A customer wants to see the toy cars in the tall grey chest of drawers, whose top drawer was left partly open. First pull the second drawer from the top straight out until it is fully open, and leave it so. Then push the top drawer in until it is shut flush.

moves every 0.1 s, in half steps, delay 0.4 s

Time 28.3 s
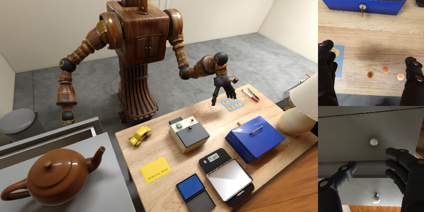C548 R397714344542500409591500542050t500466645i523534647m500534647r477534647e364662466 L611652403527582450412500452126t500576645i523426647m500426647r477426647e568668482

R543496421i500501500m500501500r500501500
R543498423
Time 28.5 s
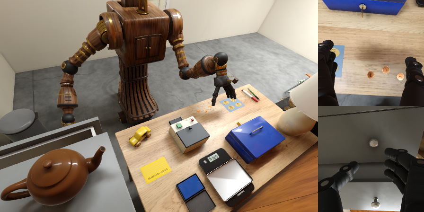C548 R400714339542500409591500542045t500469644i523532646m500532646r477532646e367665464 L611652403527582450412500452126t500576645i523426647m500426647r477426647e568668482

R537498430
R531498442
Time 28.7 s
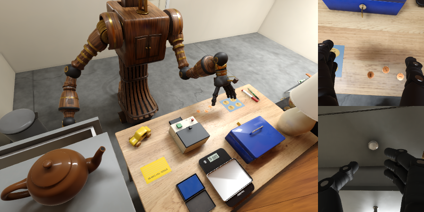C548 R404713331542499409591500542048t500467644i523532647m500532647r477532647e372669459 L611652403527582450412500452126t500576645i523426647m500426647r477426647e568668482

R525498456
R517500470
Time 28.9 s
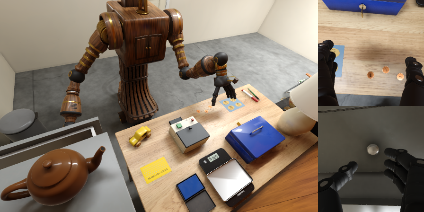C548 R409713322542499409591500542050t500466645i523533647m500533647r477533647e380673453 L611652403527582450412500452126t500576645i523426647m500426647r477426647e568668482

R510500480
R506498491
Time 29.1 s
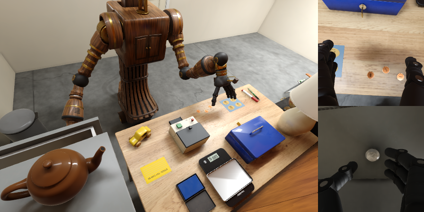C548 R413713314542499409591500542050t500465645i523533647m500533647r477533647e387675446 L611652403527582450412500452126t500576645i523426647m500426647r477426647e568669482

hold
hold
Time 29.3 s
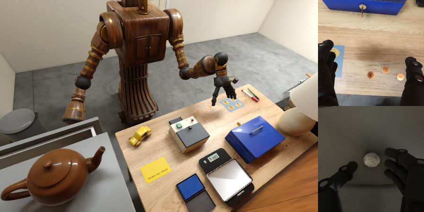C548 R416713310542499409591500542050t500465645i523533646m500533646r477533646e393676441 L611652403527582450412500452126t500576645i523426647m500426647r477426647e568669482

hold
R500500500
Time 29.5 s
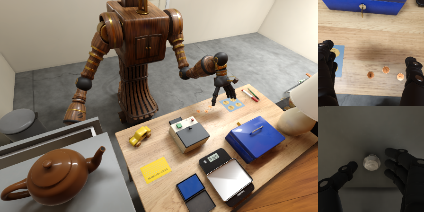C548 R416713308541500409591500541050t500465645i523533646m500533646r477533646e395675438 L611652403527582450412500452126t500576645i523426647m500426647r477426647e568669482

R502500496
R505500494
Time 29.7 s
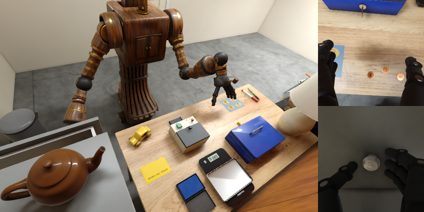C548 R417713308541500409591500541050t500465645i523533646m500533646r477533646e395675438 L611652403527582450412500452126t500576645i523426647m500426647r477426647e568669482

R506500491
R506498491
R504498492
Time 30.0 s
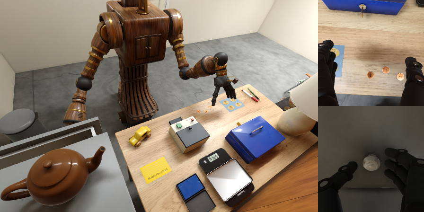C548 R417713308541500409591500541050t500465645i523533646m500533646r477533646e395675438 L611652403527582450412500452126t500576645i523426647m500426647r477426647e568669482

R504500492
R506498491
